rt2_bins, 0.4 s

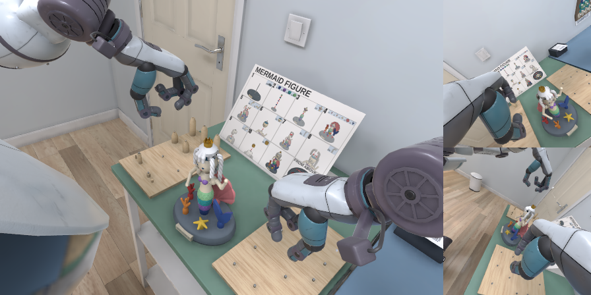R 520 -62 222, 0 -2 -100, 19 98 -2, 7, tips 21 38 153, 23 78 155, 8 54 93. L 520 282 303, 7 -1 -100, -99 11 -7, 17, tips 24 -32 133, 25 -84 135, 9 -54 93. Camera 239 -167 609, 57 56 -60, 74 -67 8

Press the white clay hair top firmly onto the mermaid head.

0 128 128 128 128 128 128 239 128 128 128 128 128 128 128 128 128 92 182 121 132 136 50 219 128 128 128 128 128 128 128 128 128
